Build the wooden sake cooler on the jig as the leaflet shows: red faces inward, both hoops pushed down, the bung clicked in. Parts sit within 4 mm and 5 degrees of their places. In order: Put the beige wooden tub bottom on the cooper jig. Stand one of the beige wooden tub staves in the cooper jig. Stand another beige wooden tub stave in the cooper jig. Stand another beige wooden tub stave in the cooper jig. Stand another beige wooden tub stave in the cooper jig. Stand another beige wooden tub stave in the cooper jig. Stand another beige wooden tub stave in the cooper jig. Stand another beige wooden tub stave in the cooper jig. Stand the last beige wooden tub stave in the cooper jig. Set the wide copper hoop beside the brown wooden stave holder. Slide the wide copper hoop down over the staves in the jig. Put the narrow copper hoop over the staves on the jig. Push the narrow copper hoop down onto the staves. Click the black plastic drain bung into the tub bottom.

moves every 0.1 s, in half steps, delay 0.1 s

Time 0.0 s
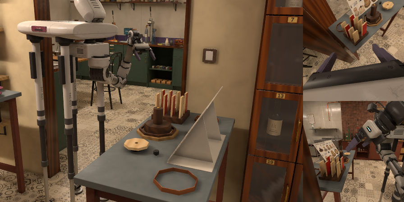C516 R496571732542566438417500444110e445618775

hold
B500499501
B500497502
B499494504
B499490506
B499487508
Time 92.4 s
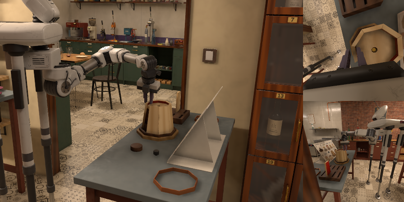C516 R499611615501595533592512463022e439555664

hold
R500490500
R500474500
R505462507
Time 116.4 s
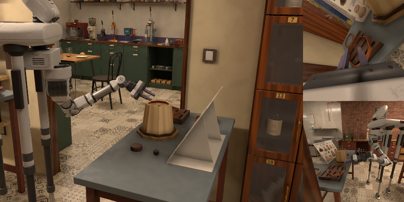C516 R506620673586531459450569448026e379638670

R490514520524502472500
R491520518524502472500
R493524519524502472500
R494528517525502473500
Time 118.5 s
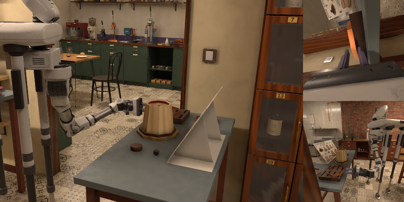C516 R508639680592497462503600498026e385661647

R514500494
hold
hold
hold
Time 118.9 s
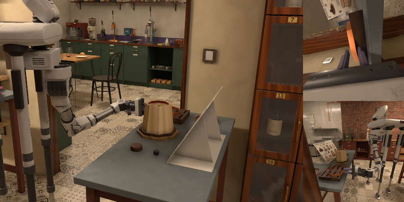C516 R511639678592497462503600498026e386661648

hold
R500500500500500500474
hold
hold
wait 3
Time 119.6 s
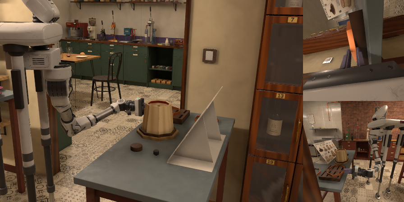C516 R511639679592497462503600498016e386661648

R500496500
R501478498
R499454497500502500500
R492430489500504500500
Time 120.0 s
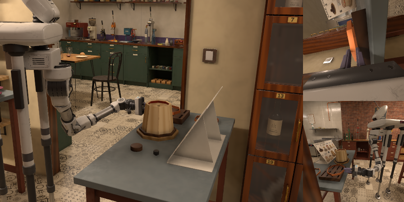C516 R511636678592497462502600498015e386660649

R487414477501506498500
R480408465499508497500
R474408455499510497500
R470410449499514497500e485476528
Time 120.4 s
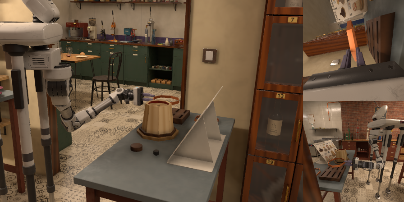C516 R507616671590497456502600498015e384655655

R472414445501518498500e491470531
R477426436500520500500
R481440427498520499500
R487460417499518497500
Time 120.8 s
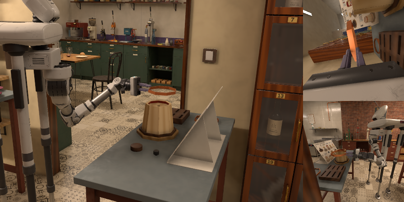C516 R502601660584498446501600499015e383650660

R489476407499518497500
R491494399498516499500
R492508397500514500500e501520480
R491518399500512500500
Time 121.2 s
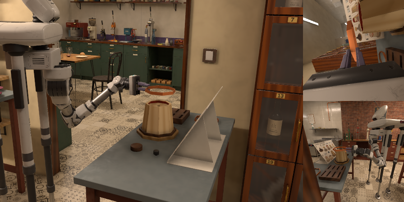C516 R499598636576498435502600498015e384653658

R491524408500510500500
R495522427498508499500
R496520451499508497500
R497512476
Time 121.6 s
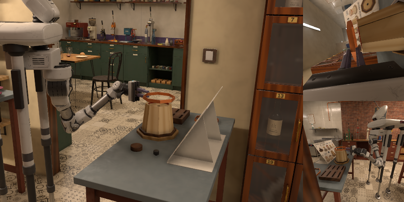C516 R498602620571497430502600498015e384658651

R498504495500502500500
hold
hold
R500510500498500499500
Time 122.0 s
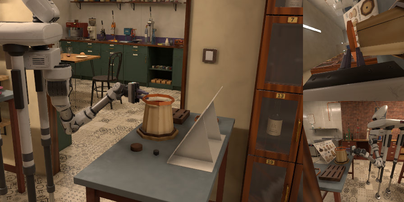C516 R498603620571498429502600498015e384658651

R500524500
R501536498501500503500
R501544498506500505500
R504556497511500510500
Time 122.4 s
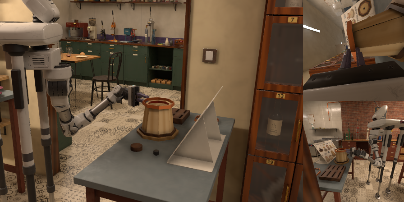C516 R498610619571500429500600500015e383661646

R504566497511500513500e485500499
R504558497510500512500e487500500
R501544498507500508500
R498530499
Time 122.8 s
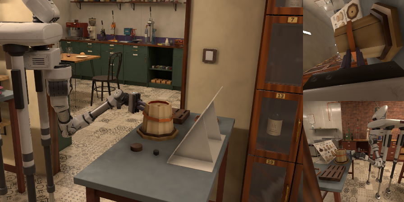C516 R499621619570511430492599507015e381661646

R499522502
R500518500
R500516500
R500510500500500500500
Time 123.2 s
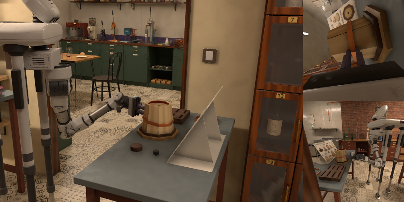C516 R499627619570512430491599508015e380663643

hold
hold
R500500500502500501510
R500500500502500501503
R500502500500500500500
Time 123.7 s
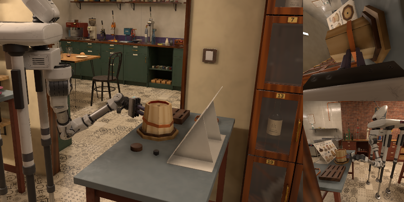C516 R499627619570512430491599508015e380663643

R499512502
R496522503
R496524503
R499524502
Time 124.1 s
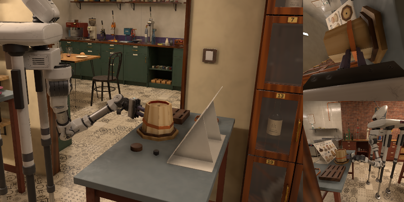C516 R498630619570512430491599508019e379665640

R499522502
R499520502
R499516502
R499512502
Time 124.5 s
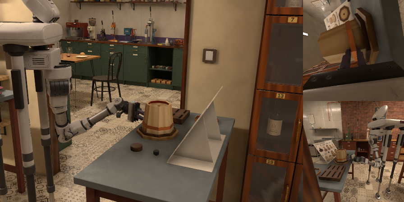C516 R498635619570512430491599508019e378666637

R498510499
R498510499
hold
hold
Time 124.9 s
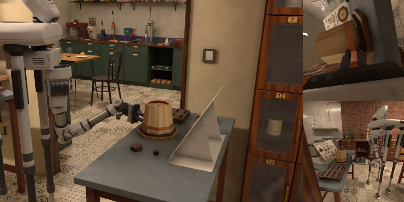C516 R498637619570512430491599508019e378667636

R502504501
hold
R499502502502500501503
R494498508
R487494516
R481486524499498502500
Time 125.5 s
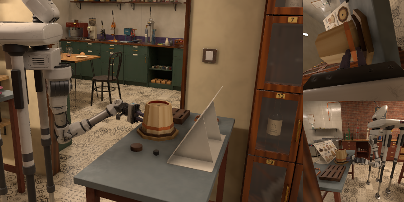C516 R497637620570512430491599508022e377667636

R479480532497494505500
R489466548496490507500
R502450562494488508500
R519438568494488508500
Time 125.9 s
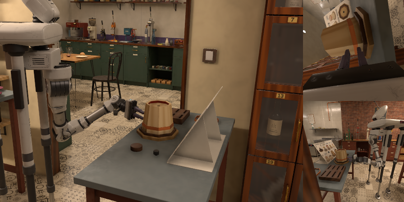C516 R494632628573513433488599506022e375665640

R533430571494486508500
R544426568494486508500
R549426566495486506500
R553426563495486506500
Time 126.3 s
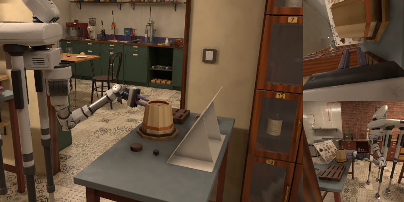C516 R500618642578516439480598500022e378653657

R557426561493486505500
R562428559492486507500
R566430556494486508500
R566430554494484508500
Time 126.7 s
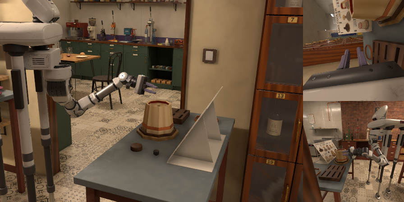C516 R512602656582518446475597494022e388638671

R569432554492482507500
R572434553491482509500
R575438552490482511500
R575440550488478510500
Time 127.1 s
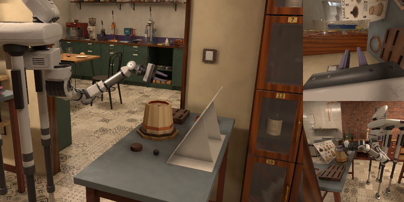C516 R527587667587521455470594486022e400621679

R578440549488476510500
R584444547486474513500
R585448544484472514500
R583458540484470514500
